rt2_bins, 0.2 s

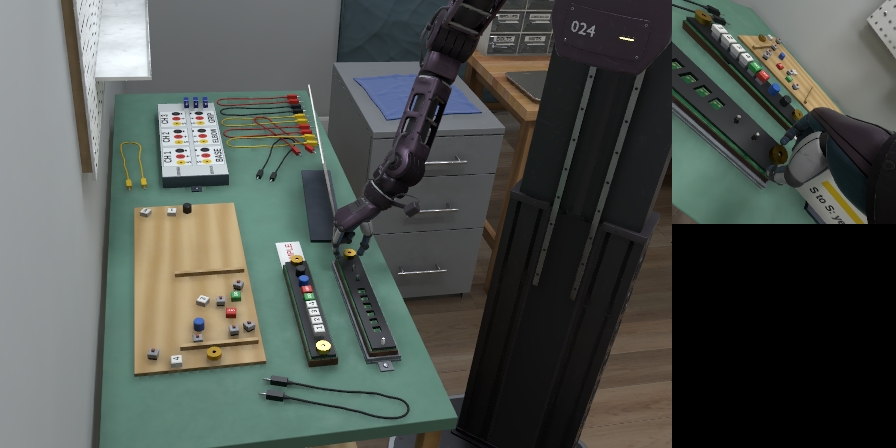R 149 -361 44, 0 0 -100, 77 -64 0, 20, tips 12 17 104, 13 62 106, 5 36 62, -8 34 54, -18 33 48. Base. Camera 1223 225 896, -73 -42 -54, -54 84 7

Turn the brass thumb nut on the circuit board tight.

0 130 128 128 128 126 196 192 128 128 128 128 128 128 128 128 128 128 128 129 128 128 129 128 128 128
